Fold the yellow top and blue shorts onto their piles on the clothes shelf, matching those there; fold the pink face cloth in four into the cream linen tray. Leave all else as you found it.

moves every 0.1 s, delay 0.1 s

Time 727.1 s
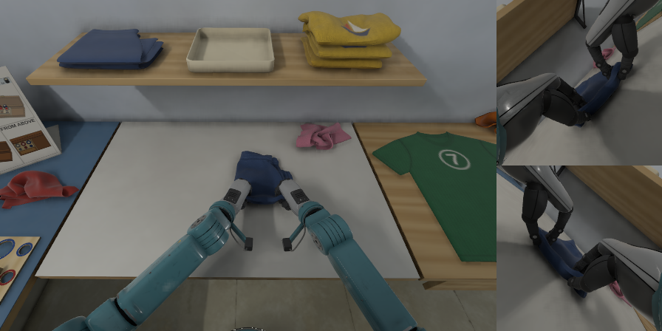C550 R524647344483587547470450582007t516532625i521554626m503554627e572614237 L498647344517587546470549418009t516468626i522445627m504444627e433613249 E500550

Rt501525492i499483494m501492495 Lt501480494i498512495m501508497
Rt502532487i498479490m501489493 L500503500500500500500t502471489i497517492m501511495
Lt503468487i498519491m500511495
Rt502532487m501488494 Lt502467487m500511495
Ri498480491 Li495516492
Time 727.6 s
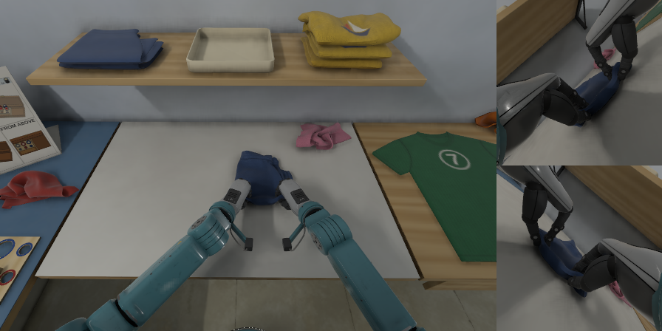C550 R524647344483586547470450581004t516533625i521552626m504552626e572614237 L499647344517586547470550419003t516468626i524451625m504448625e433613249 E500550

L499502501i497519491
hold
hold
hold
R499499501 L499499501500500500500
R499494501500500500500 L499494501
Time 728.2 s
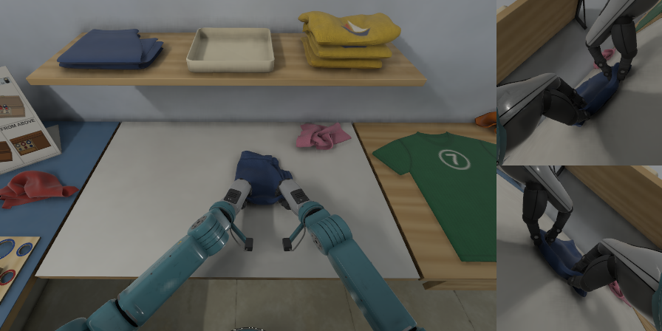C550 R524647344483586547471450581004t517533625i522551626m505552627e571614237 L499647344517586547470550419003t515466626i522449626m503448625e433613249 E500550

R499488502501500500500 L499488502501500500500
R500484502501500501500 L499483503
R500481503502500501500 L499481503502500499500
R500481503502500501500 L500481503
R500481503 L500481503502500499500
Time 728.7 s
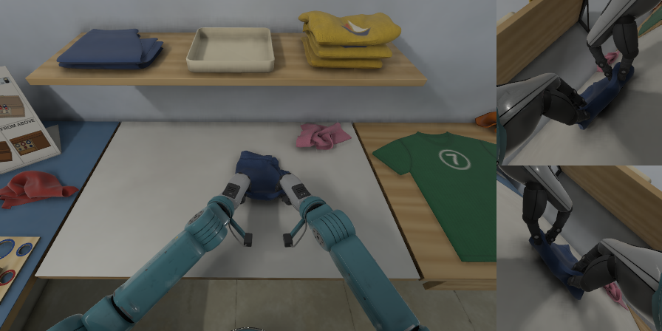C550 R524640345482586549471448581004t516533625i522552626m505552627e572614238 L498640345518585549471552420003t515466625i522449626m503448625e431612250 E500550

R500481503502500500500 L500480503
R500481503 L500481503502500500500
R500481503502500501500 L500482503502500500500e496497507
R501485503 L500485503
R500490503 L500489503501500499500
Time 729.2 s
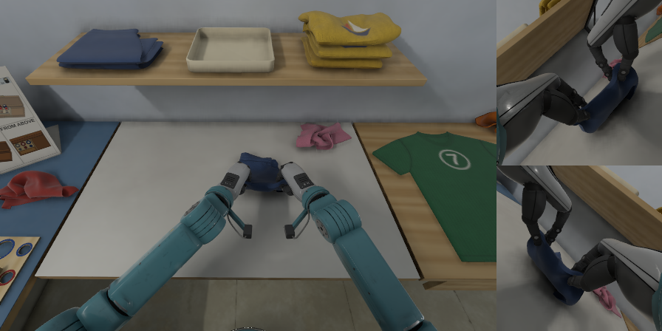C550 R524631346482584551471446579004t516533625i522551626m505552627e573613239 L498631347518584551471554421003t515466625i522449626m503448626e430611252 E500550

R500495502501500500500
hold
hold
hold
hold
R500496500 L500496500
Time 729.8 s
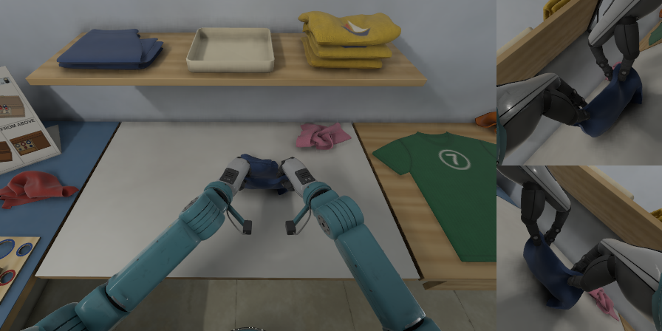C550 R524628347481583552472444578004t516533625i522551626m505552627e573613240 L498628348519583552472556422003t515466625i522449626m503448626e429611253 E500550

R500491499501499500500 L500491499501500500500
R500487499502499501500 L500487499502500500500
R499484499502500501500 L499484499502500500500
R499479499502500501500 L498479499502500499500
R498476498503500501500 L498476498503500499500
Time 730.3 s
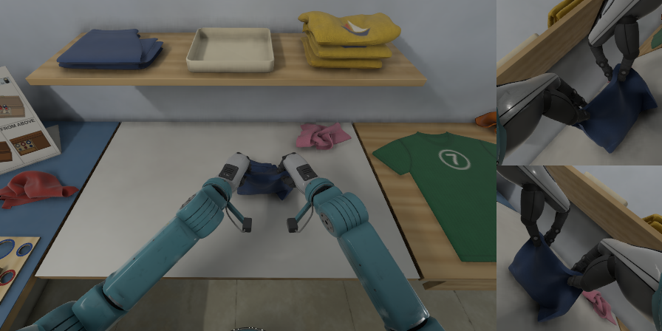C550 R524623347480582554472443577004t516533625i522551626m505552627e574613241 L498623347519582554472557423003t515466625i522449626m503448626e429611254 E500550

R498476497503500501500 L498475497503500499500
R497476496503500501500 L498475496503500499500
R497475496 L497476496502500499500
R497476496502500500500 L497476496502500499500e494497505
R496476495503500501500e505498507 L496476495502500499500e494497505
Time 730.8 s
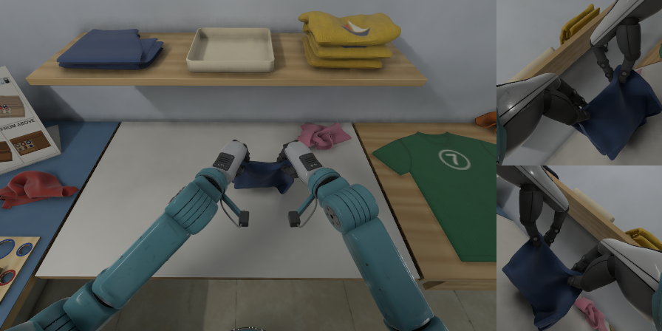C550 R522609346479579558473439574004t517533625i522552626m505552627e573613242 L497609346521579558473561426003t515466625i522449626m503448626e427610255 E500550

R495476494e509497509 L495477494502500500500e494498504
R495477492502500501500e505498507 L495477493502500500500e495498502
R494477491e498500504 L494477491502500499500e495498502
R493478490502500500500e495501503 L493477490502500499500
R493478490502500500500e499499506 L492478490502500499500
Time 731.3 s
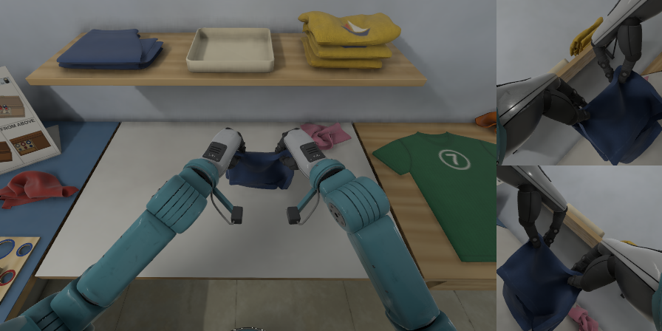C550 R520598342478577560474436572004t516533625i522552626m505552627e574612245 L494598342522577560473564428003t515466625i522449626m503448626e424609257 E500550

R493481490502500501500e504498508 L493481490502500499500
R494484492502500501500e503498507 L495484491
R495488493e499500504 L496488493501500500500
R497491495e496500502 L496491495
R498495497 L498496497
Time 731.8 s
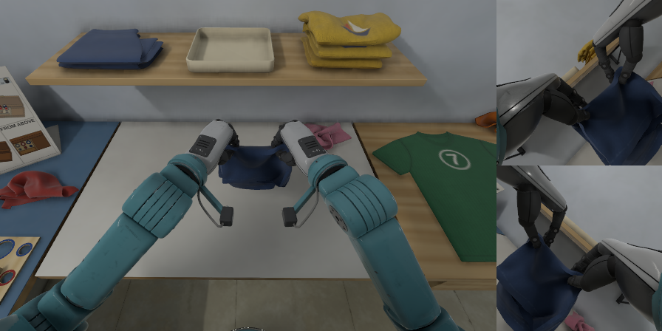C550 R516588337477575563475433570004t516533625i522552626m505552627e574612248 L491588337523575563474567430003t515466625i522449626m503448626e422608257 E500550

hold
hold
hold
hold
hold
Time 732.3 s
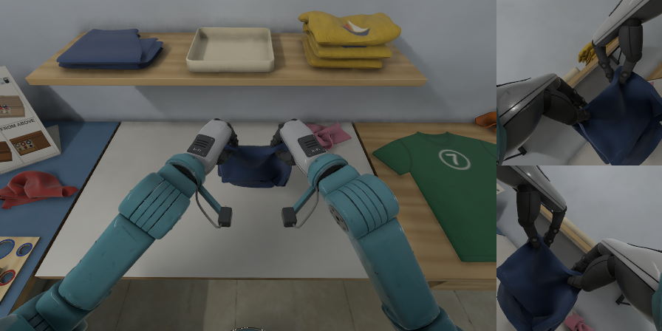C550 R516587337477575563474433570004t516533625i522552626m505552627e573612248 L491587337523575563474567430003t515466625i522449626m503448626e421608257 E500550

hold
R500499500 L500499500
R500495500501500500500e499496498 L500495500501500500500e505498495
R500489499e497490496 L500489500e509494491
R500483499e495484495 L500483499e510487490
